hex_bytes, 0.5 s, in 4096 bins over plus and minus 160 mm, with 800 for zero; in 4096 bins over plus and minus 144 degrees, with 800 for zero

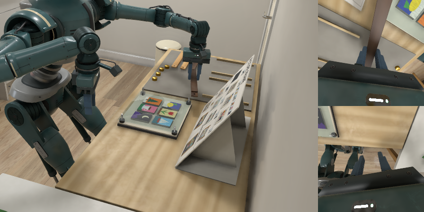R -170 530 878, 1 100 2, -1 2 -100, 40. L 192 610 1306, 1 100 0, -100 1 7, 25. Base. Camera 1504, 4 51 86, 100 -7 0

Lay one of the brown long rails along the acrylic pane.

800800800800800800A2E800800800800800800FFF80B6B87AE
